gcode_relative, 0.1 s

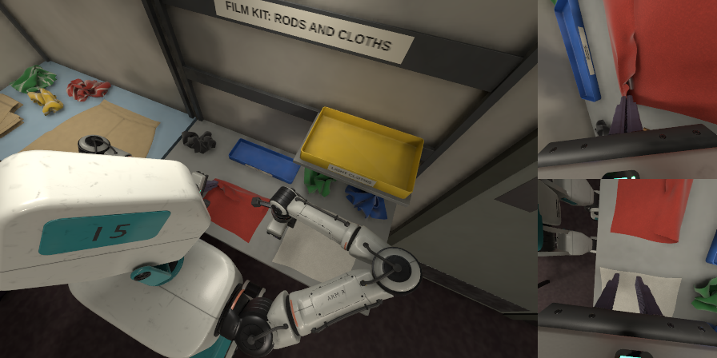R 338 -176 113, -1 0 -100, 100 -1 -1, 37. L 429 181 38, 64 0 -77, -77 2 -64, 2. Base. Camera 77 -259 973, 44 22 -87, 43 -90 -1

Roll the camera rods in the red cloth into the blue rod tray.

T2 G91 G1 X-1.0 Y-0.7 Z-0.1 A0.0 B0.0 C0.0 S0.0
